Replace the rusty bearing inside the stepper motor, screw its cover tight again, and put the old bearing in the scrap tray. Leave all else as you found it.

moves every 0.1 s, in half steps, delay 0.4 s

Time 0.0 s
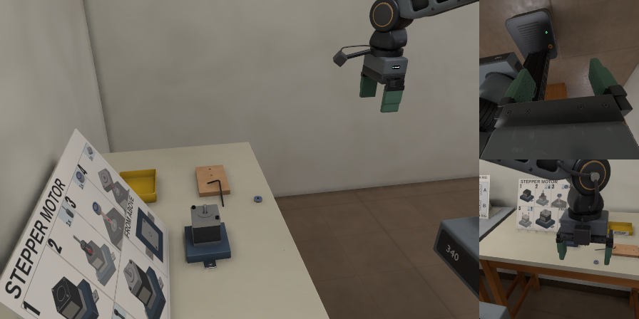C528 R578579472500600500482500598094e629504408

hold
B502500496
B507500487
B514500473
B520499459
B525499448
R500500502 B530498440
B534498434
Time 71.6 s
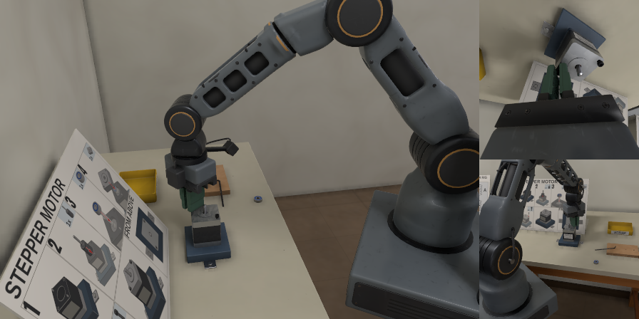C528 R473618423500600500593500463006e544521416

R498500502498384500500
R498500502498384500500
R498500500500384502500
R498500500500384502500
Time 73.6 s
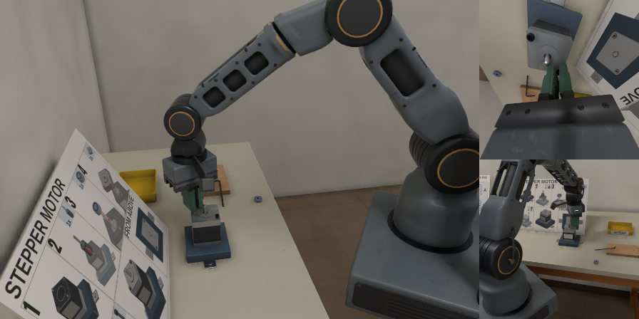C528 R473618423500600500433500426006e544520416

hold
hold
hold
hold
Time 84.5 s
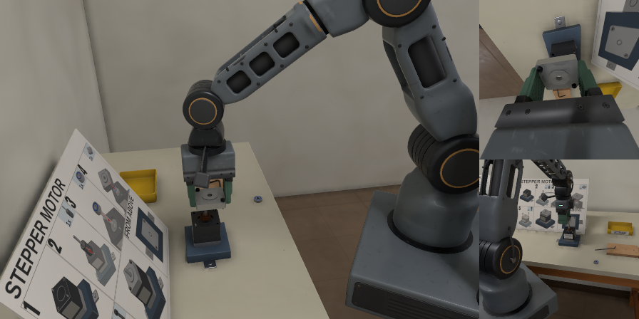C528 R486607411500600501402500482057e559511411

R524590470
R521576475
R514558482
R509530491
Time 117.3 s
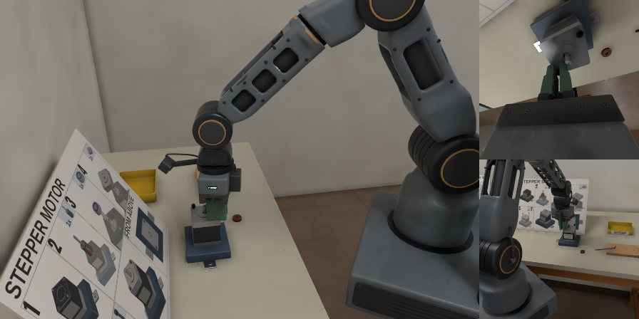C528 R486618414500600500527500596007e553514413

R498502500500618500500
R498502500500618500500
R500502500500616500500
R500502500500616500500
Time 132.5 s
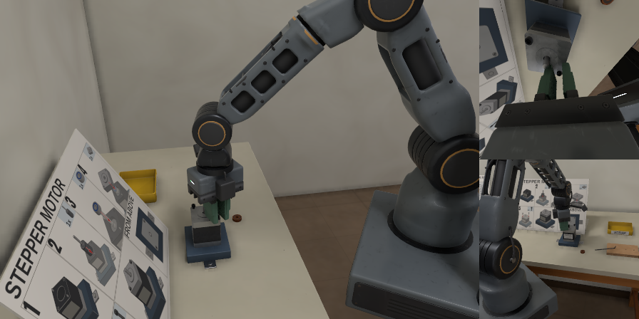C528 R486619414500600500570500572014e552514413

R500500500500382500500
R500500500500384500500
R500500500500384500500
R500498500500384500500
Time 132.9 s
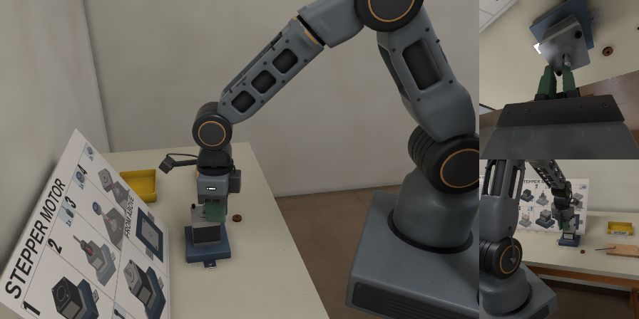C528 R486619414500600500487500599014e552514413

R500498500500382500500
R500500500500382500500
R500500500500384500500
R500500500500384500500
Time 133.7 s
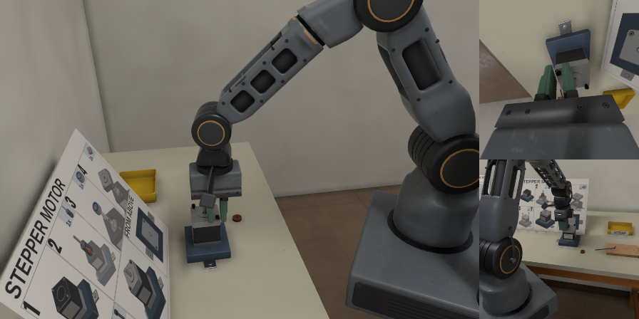C528 R486619414500600500406500465014e552514413

R500500500498436500500
R500500502500490500500
R500500500500548500500
R500500500500594500500
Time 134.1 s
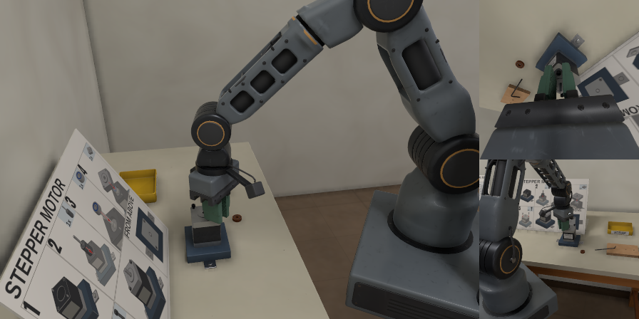C528 R486619414500600500472500404014e552515413

R500500500500614500500
R500500500500616500500
R500500498500616500500
R500500498500616500500
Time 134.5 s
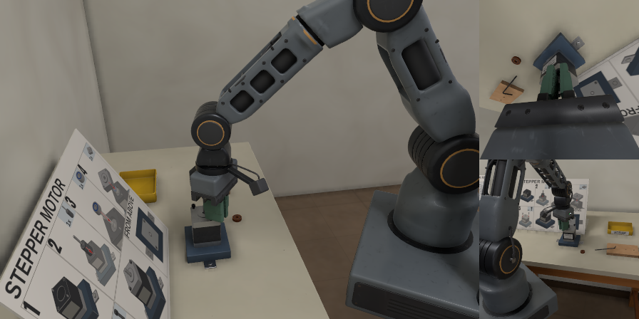C528 R486619414500600500441500419006e552515413

R500500498500616500500
R500500498500616500500
R500500498500616500500
R498500498500616500500
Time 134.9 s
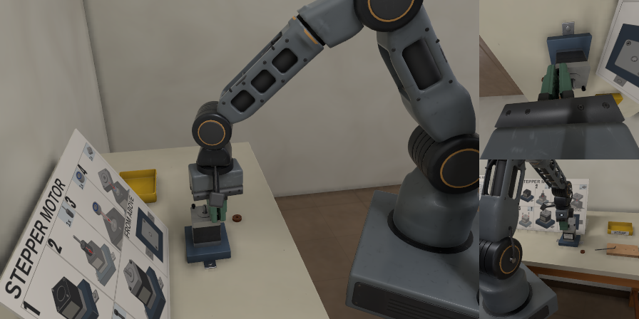C528 R486619414500600500400500495006e552514413

R498500498500616498500
R498500498500616500500
R498500498500616500500
R498500500500616500500
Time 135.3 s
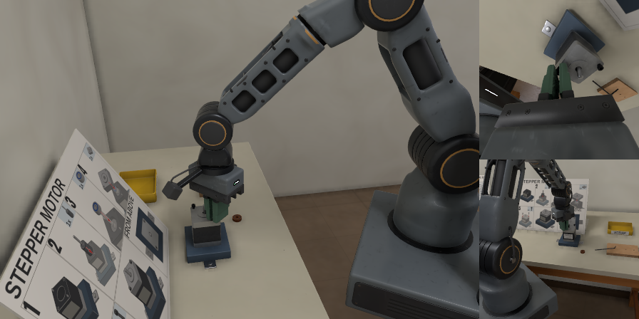C528 R486619414499600500434500575006e553514413

R498500500500616500500
R498500500500616500500
R498500500500616500500
R498500500500616500500
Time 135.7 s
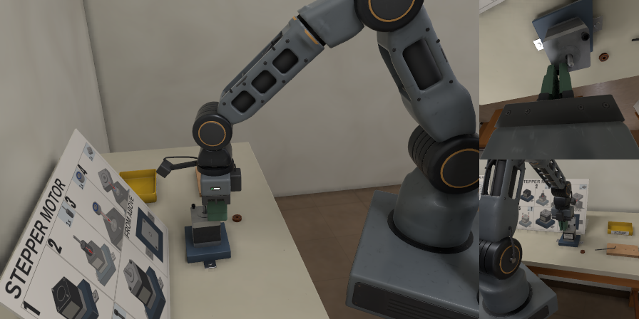C528 R486619414500600500528500596006e552514413

R498500500500616500500
R498500500500616500500
R498500500502616500500
R498500502502616500500
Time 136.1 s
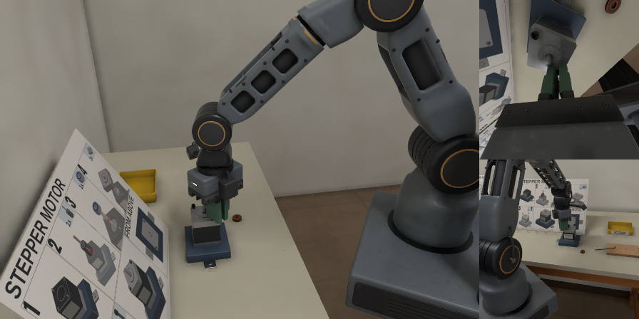C528 R486619414500600500592500539006e552514413

R500500502500616500500
R500500502500616500500
R500500502500616500500
R500500500500608500510
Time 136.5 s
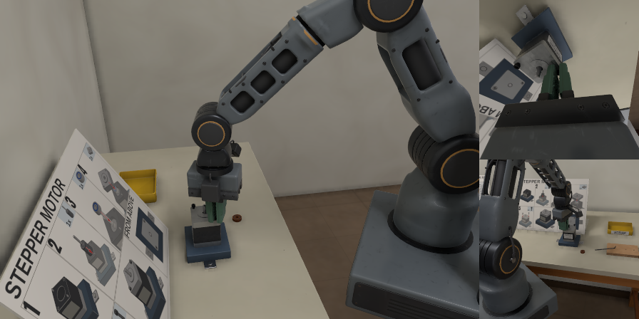C528 R486619414500600500593500463006e552515413

R500500500500568500508
R500500500500526500500
R500500500500506500500
hold
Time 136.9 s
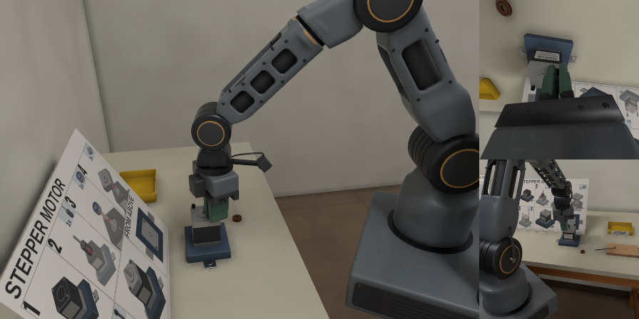C528 R486619414500600500526500403006e552515413

hold
hold
hold
hold
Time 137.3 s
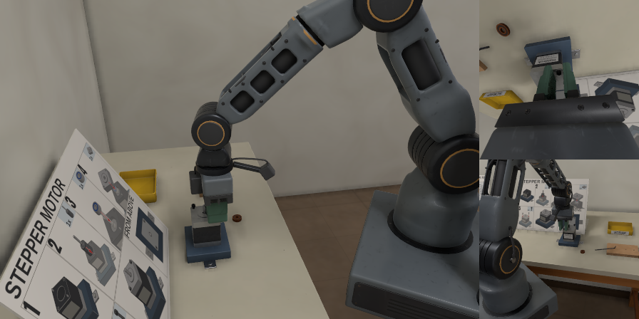C528 R486619414500600500520500402014e552515413

R502500500500450500500
R500500500500400500500
R500500500500384500500
R500500500500384500500
R500500500500384500500
R500498500500384500500
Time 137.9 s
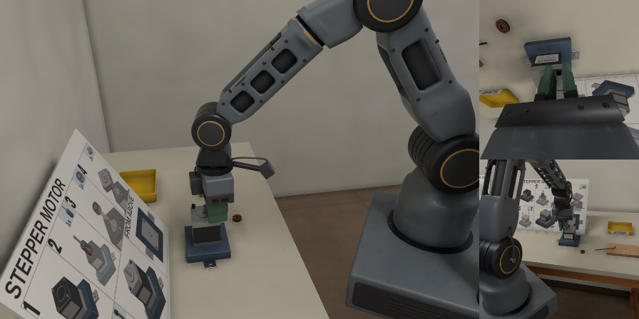C528 R486619414500600500545500411014e552515413

R500500502500382500500
R500500502500382500500
R500500500500384500500
R500500500498384500500
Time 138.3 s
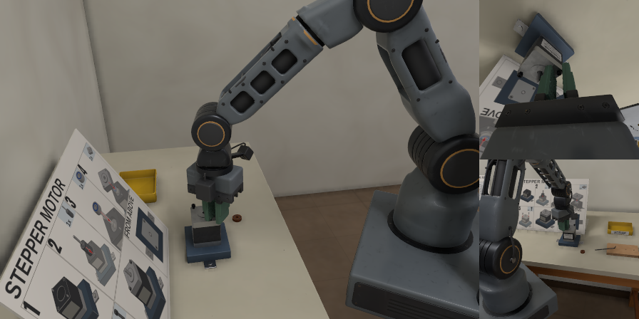C528 R486619414500600500600500490014e552515413

R500500500498384500500
R500500500500384500500
R500500500500382500500
R500500500500382500500
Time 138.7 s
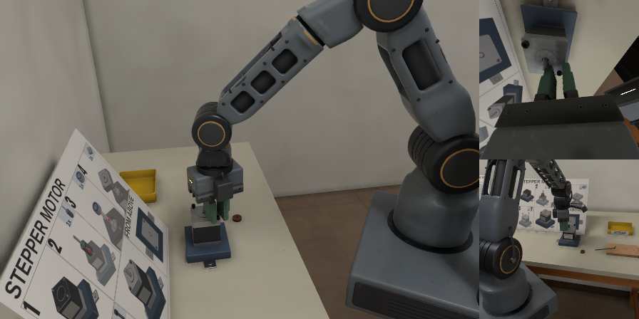C528 R486619414500600500577500564014e552514413

R500500500500384500500
R500500500500384500500
R500500500500382500500
R500500500500382500500
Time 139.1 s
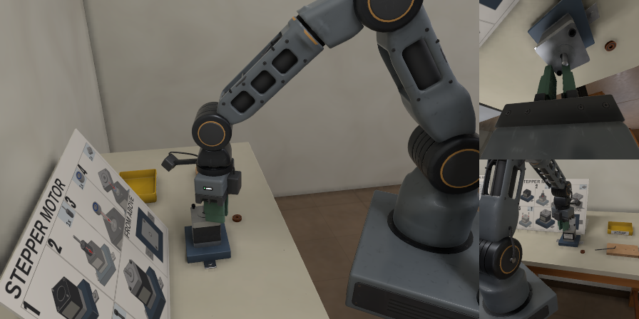C528 R486619414500600500498500600014e552515413

R500498500500384500500
R500498500500384500500
R500500500498384500500
R500500500498384500500
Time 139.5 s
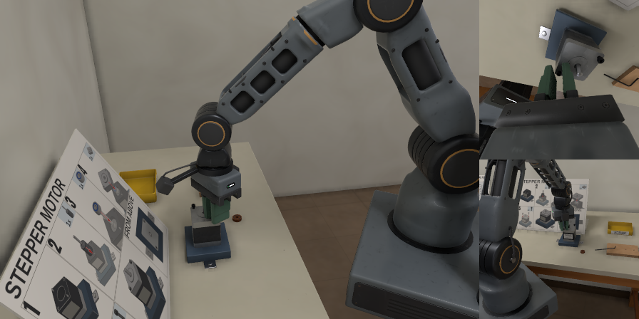C528 R486619414500600500414500551014e552515413

R500500500500382502500
R500500500500382502500
R500500500500384500500
R500500502500392500486
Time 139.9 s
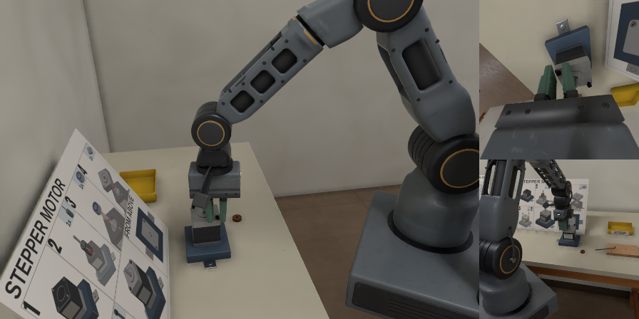C528 R486619414500600499403500476014e552515413

R500500500500434500500
R500500500500490500500
R500500500500550500500
R500500500500594500500
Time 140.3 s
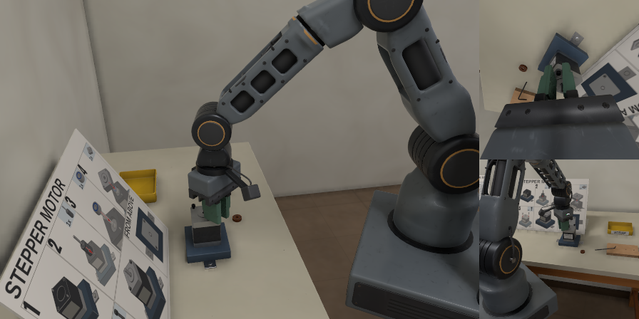C528 R486619414500600500458500409014e552515413

R500500500500612500500
R500500500500616500500
R500500500500616500500
R500500500500616500500
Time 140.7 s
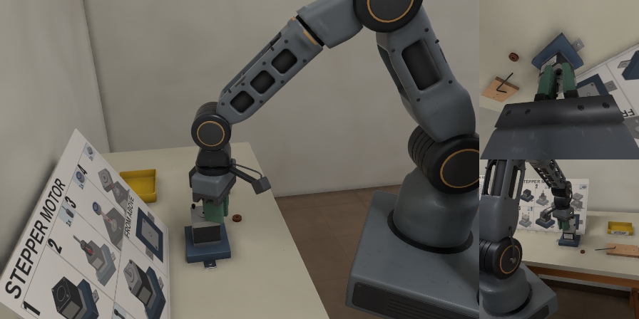C528 R486619414500600500450500413014e552515413

R500500500500616500500
R500500500500616500500
R500500500500616500500
R500500500500616500500
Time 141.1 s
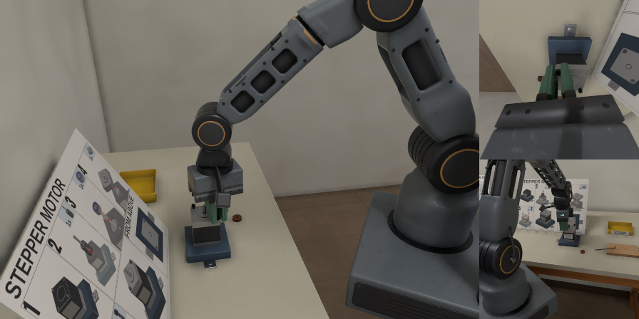C528 R486619414500600500401500484007e552514413

R500500500500616500500
R500500500500616498500
R500500500500616498500
R500500500500616500500
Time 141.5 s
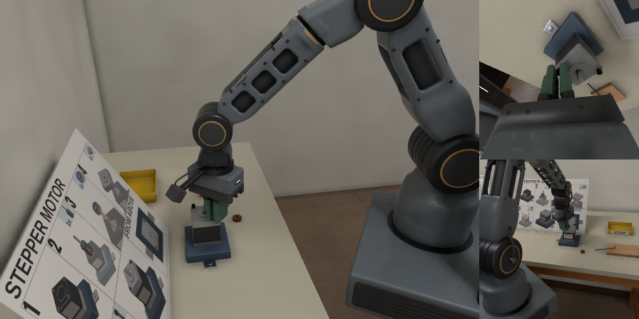C528 R486619414499600500433500575007e552514413

R500498500500616500500
R500498500500616500500
R500498500500618500500
R500498500500618500500
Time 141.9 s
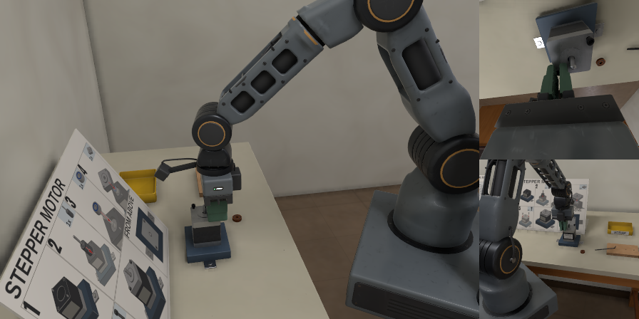C528 R486619414500600500505500600007e552514413

R500498500500616500500
R500498500500616500500
R500498500500618500500
R500500500500616500500
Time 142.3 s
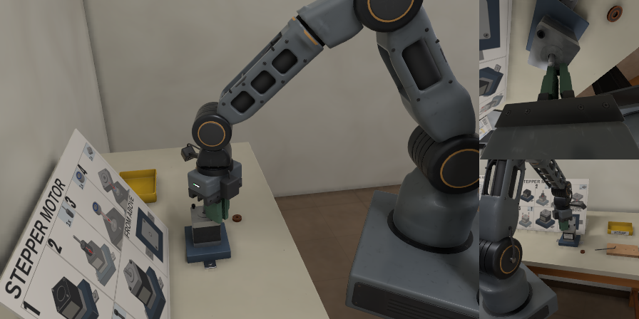C528 R486619414500600500581500558007e552514413

R500500500500616500500
R500500500500618500500
R500500500500618498500
R500500500500608498510
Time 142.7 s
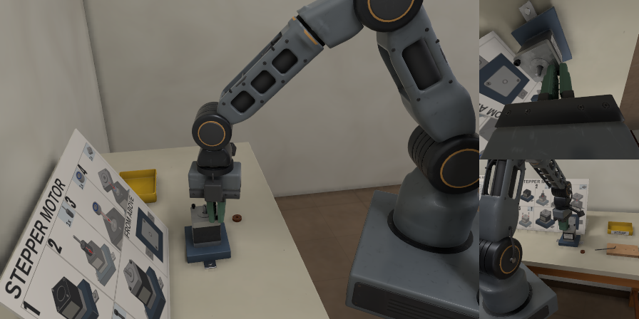C528 R486619414500600500596500473006e552514413

R500500500500570500507
R500500500500526500500
R500500500500506500500
hold
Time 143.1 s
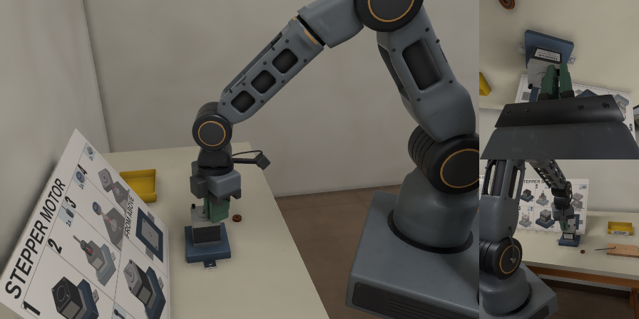C528 R486619414500600500531499405006e552515413

hold
hold
hold
hold
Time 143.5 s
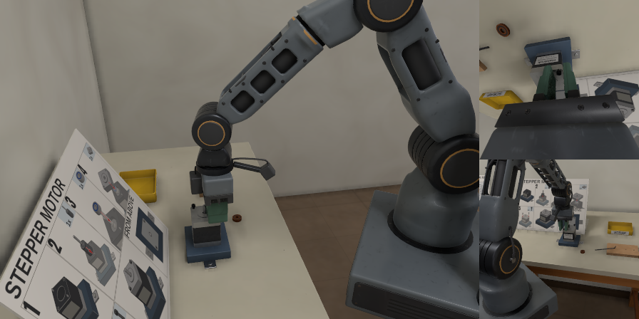C528 R486619414500600500519500402015e552514413

R500492500500458500500
R500484500500418500500
R500482500500404500500
R500484500500404500500
R500484500500404500500
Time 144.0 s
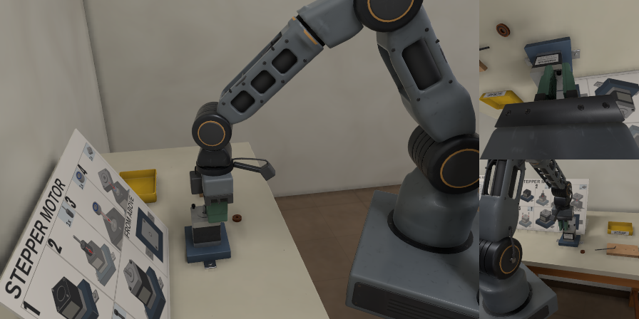C528 R486618414500600500532500405014e553514413

R498484502500404500500
R496488503500404500500
R494490503500404500500
R493492505500404500500
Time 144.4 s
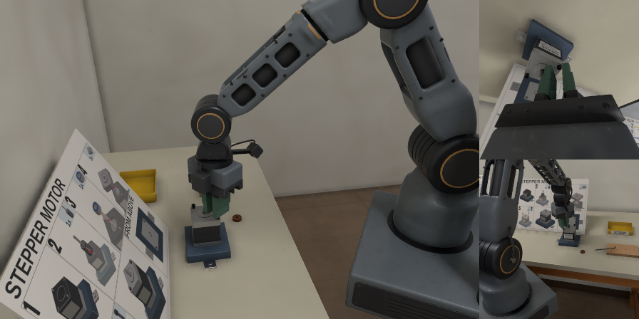C528 R486614414500600500587500451014e555513413

R491494507500404500500
R489498510500404500500
R487500510500404500500
R487500510500404500500
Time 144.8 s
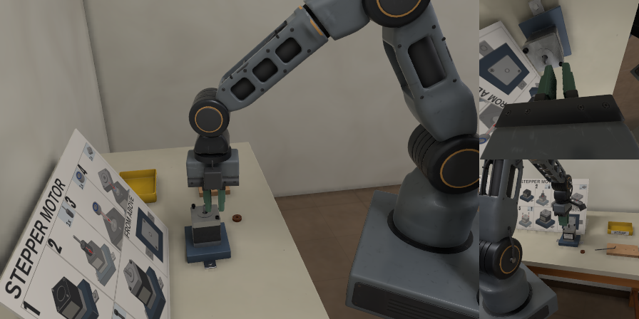C528 R485612415500600500597500523014e555513413

R487500510500404500500
R485500510500404500500
R485500508500404500500
R487500508500404500500
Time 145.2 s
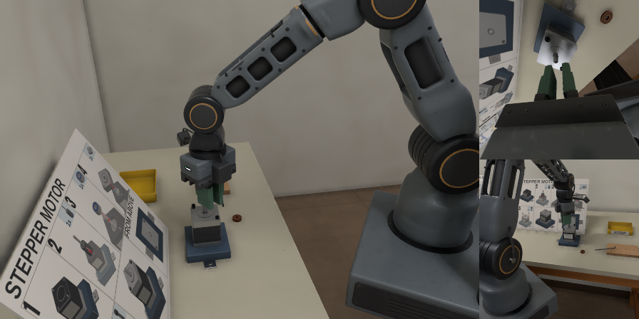C528 R482612417500600500556500583014e553514414

R485498510500404500500
R485500510500404500500
R485500510500404500500
R487500510500404500500
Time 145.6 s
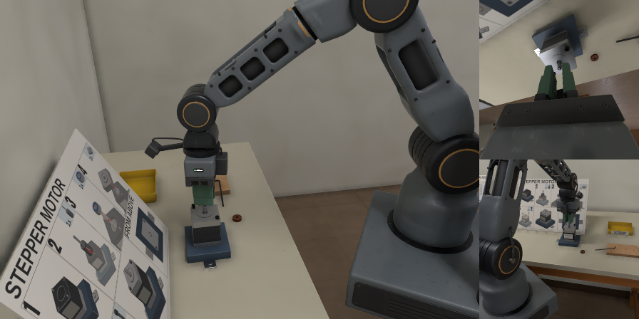C528 R479612419500600500486500599014e551515414

R487500510500404500500
R487500508500404500500
R489502508500404500500
R491506505498404500500
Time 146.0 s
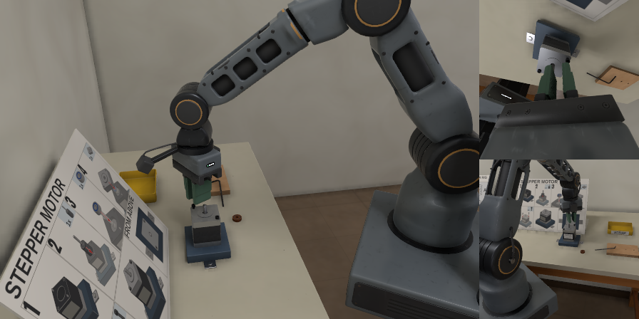C528 R476612421500600500423500563014e549517415

R495510505498404500500
R498514502500404502500
R500516500500404502500
R500514500500412500500
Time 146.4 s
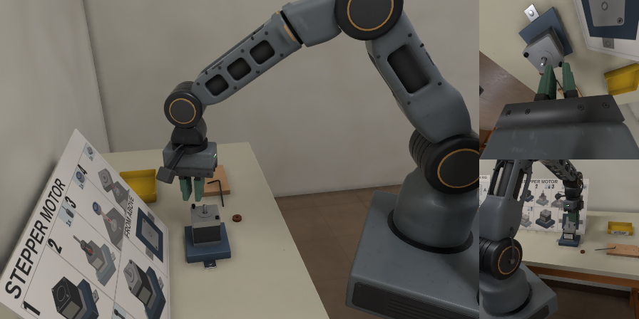C528 R473612423500600500400500495014e546518416

R500514500500420500500
R500512500500424500500
R500508500500430500486
R500506500500456502500
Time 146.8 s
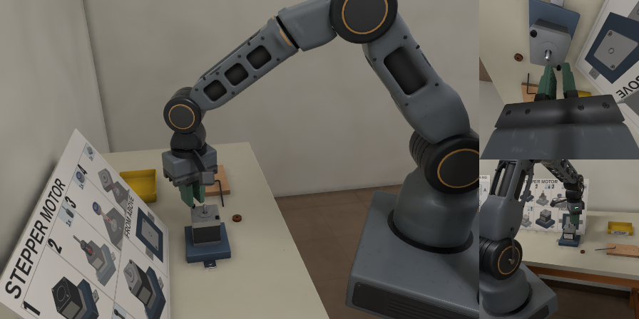C528 R473616423500600500428500430014e545520416

R500504500
R500502500
hold
hold
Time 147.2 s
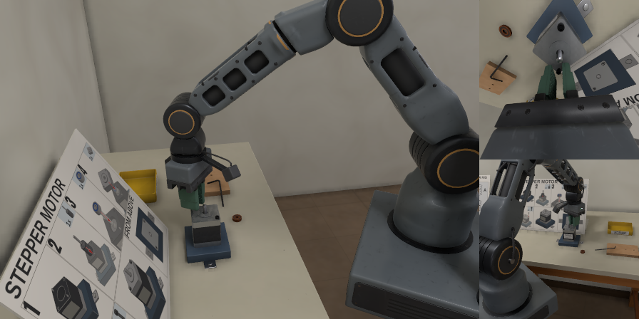C528 R473618423500600500469500405010e544520416

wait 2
R500502500500550498500
R500502500500600498500
R500502500500616500500
R500502500500616500500
R500502498500616500500
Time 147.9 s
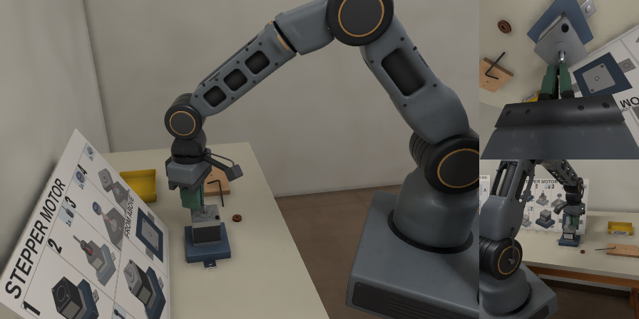C528 R473618423500600500464500407007e544520416

R500502498500618500500
R498502498500618500500
R498502498500618500500
R498502498500618500500
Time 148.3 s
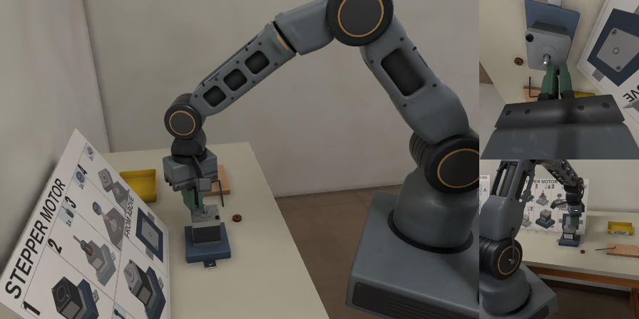C528 R473618423500600500406500467007e544520416

R498502498500618500500
R498502498500616500500
R498502500500616500500
R498502500500618500500
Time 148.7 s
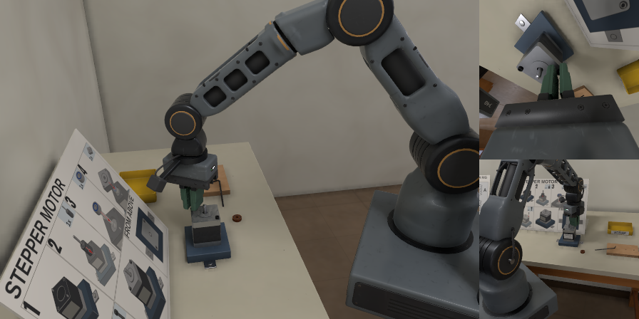C528 R473618423500600500416500554007e544520416

R498502500500618500500
R498502500500618500500
R498502500500618500500
R498502500500618500500
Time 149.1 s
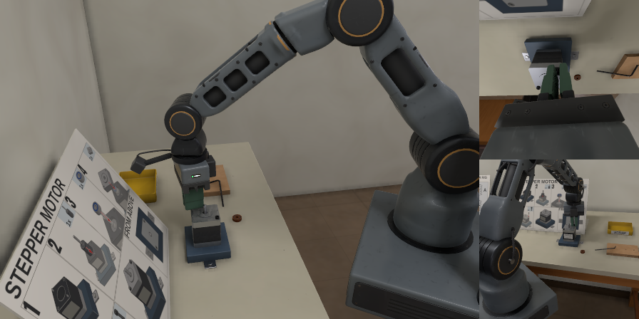C528 R473618423500600500489500599007e544520416

R498502500500618500500
R498502500502616500500
R498502500502616500500
R498502500500618500500
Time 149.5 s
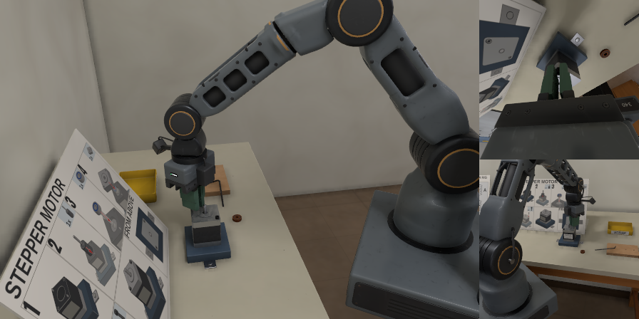C528 R473618423500600500571500571007e544520416

R498502500500618500500
R498502500500618500500
R498502500500618500500
R500502500500618500500
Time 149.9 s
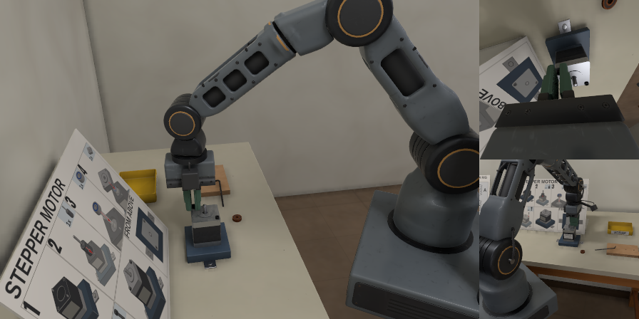C528 R473618423501600500599499489007e544521416

R500502500502610500510
R500502500500568500508
R500502500500526500500
hold
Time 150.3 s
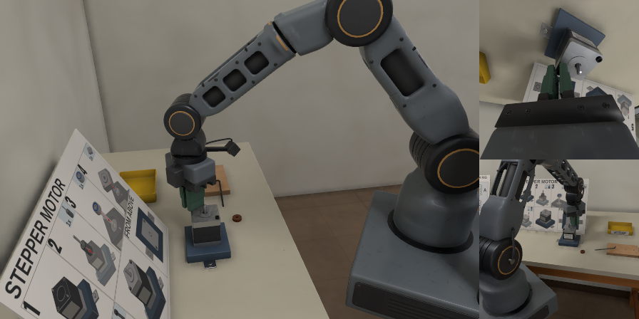C528 R473618423500600500553500415007e544520417

hold
hold
hold
hold
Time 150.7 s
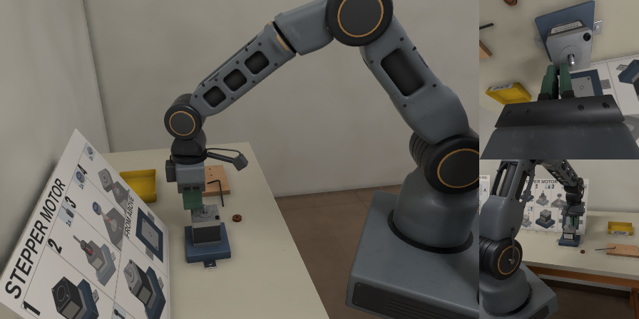C528 R473618423500600500512500401014e544521416

R500500500500450500500
R500500500500400500500
R500500500500384500500
R500500500500384500500
R500500500498384500500
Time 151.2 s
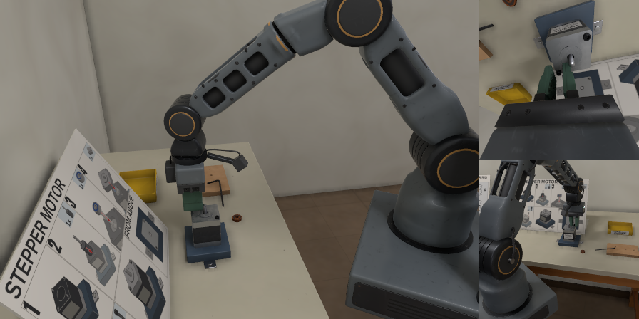C528 R473618423500600500518500402015e544521416

R500500500498382500500
R500500502500382500500
R500500500500384500500
R500498500500384500500
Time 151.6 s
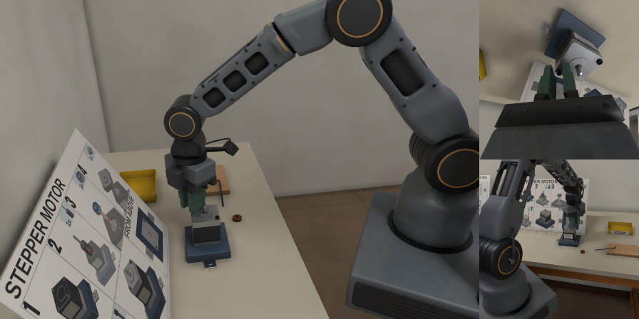C528 R473618423500600500587500451015e544521416

R500500500500384500500
R500500500500384500500
R500500500500382500500
R500500500500382500500
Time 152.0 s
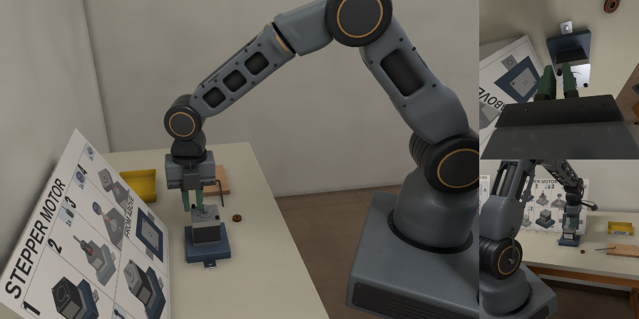C528 R473618423500600500592500538015e544521416

R500500500500384500500
R500500500500384500500
R500500500500384500500
R500500500500382500500
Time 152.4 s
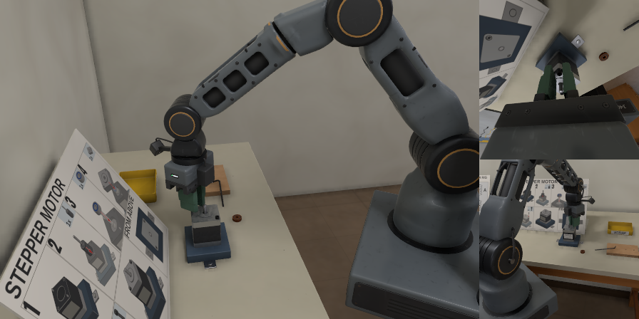C528 R473618423500600500527500596015e544520416

R500500500500382500500
R500500500500384500500
R500500500500384500500
R500500500500382500500
